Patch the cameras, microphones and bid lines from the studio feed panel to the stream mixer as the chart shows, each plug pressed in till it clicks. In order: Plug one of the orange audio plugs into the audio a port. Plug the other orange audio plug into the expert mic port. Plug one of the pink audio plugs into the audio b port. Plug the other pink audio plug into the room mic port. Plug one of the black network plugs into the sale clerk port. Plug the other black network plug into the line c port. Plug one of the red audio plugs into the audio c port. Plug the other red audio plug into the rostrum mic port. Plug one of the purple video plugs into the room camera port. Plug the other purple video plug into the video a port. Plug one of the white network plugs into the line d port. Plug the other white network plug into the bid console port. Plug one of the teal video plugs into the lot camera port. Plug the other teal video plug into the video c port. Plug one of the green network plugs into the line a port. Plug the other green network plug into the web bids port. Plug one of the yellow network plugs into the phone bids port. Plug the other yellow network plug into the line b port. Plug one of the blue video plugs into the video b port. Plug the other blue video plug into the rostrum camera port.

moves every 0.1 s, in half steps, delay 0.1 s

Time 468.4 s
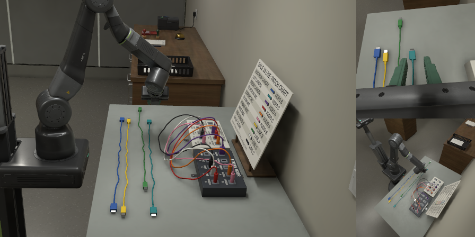C523 R479667687494566575600500508030e432549631

R489572507
R496556506
R498536502
R498516500
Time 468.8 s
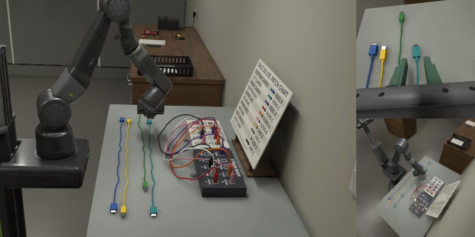C523 R476682689493562578600500508030e446557635

hold
hold
R496502506
R497508516502500500500
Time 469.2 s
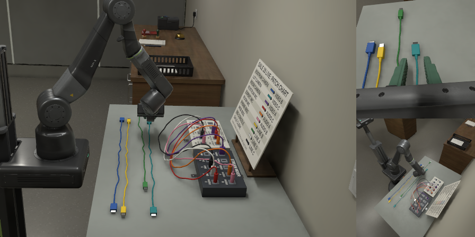C523 R476684689493562578600500508030e448559636

R495518532
R494526544500498500500
R494528544
R495528538
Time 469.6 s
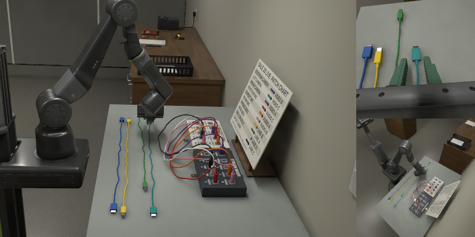C523 R475688695493562578600501509030e451562641

R496526526
R496522518
R497516510
R497510506
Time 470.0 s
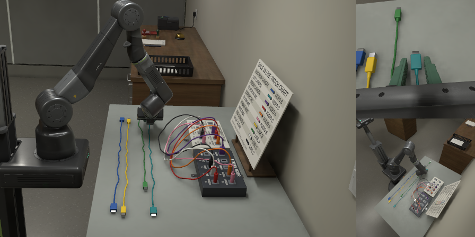C523 R475694702492562578600501509030e454566646

hold
hold
R498498500502500500470
hold
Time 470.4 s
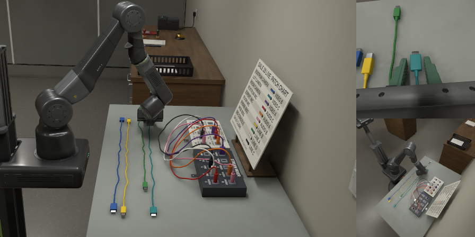C523 R474695703492562578600501509030e456568647

hold
hold
hold
hold
R498484498
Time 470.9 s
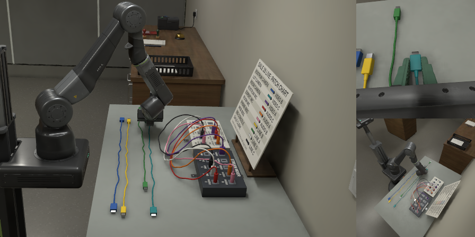C523 R474695703492561579600501509020e456568647

R500468498498500498500
R511452493490500497500
R527440486480500498500
R556436477464500497500
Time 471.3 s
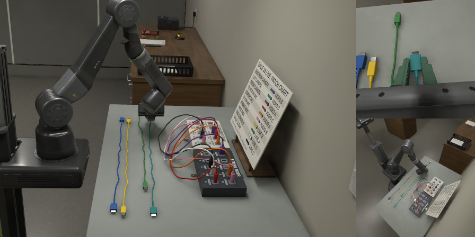C523 R476688702493565576600500509020e450563646

R583436469450500496500
R599434464442500493500
R606434461438500493500
R608442459436502493500
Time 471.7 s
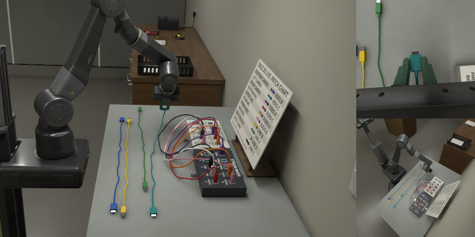C523 R494674695494588548599501510020e437555644

R608450459435502490500
R610458457432500492500
R614466456430500492500
R616476456428500492500
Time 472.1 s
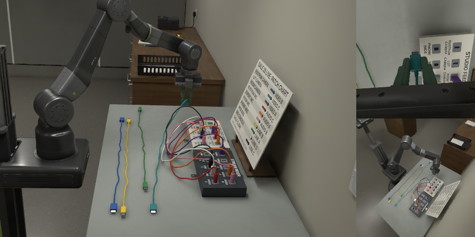C523 R518663686499600502600501509020e442559651

R612484459428500492500
R595500464438500493500
R571518472448500494500
R542542481462498497500
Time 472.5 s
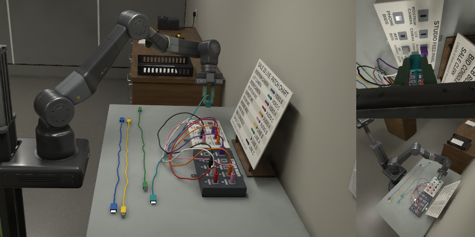C523 R540661679503590456600500508020e458578664

R519562492474498498500
R506568497484500499500
R500562498490500499500
R498546498
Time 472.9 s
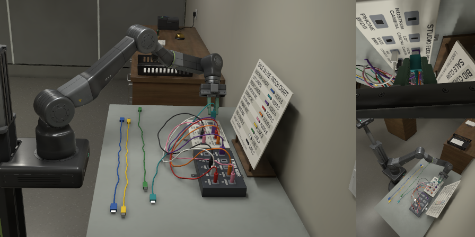C523 R544674677505580441600500508020e465593672

R496530498
R496514498500500500500
hold
hold
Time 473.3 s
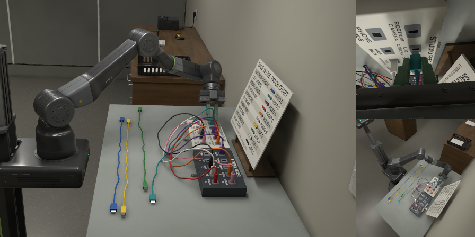C523 R544680677505579440600501509020e467597673

hold
R500502496
R500508496
R500514496
R498514496500500498500
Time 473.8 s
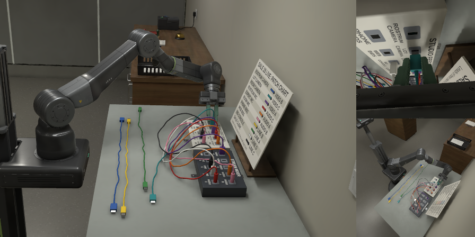C523 R545681677505580440600501509020e467597673

R498516498
R498518498500500500500
R498520498
R498520496
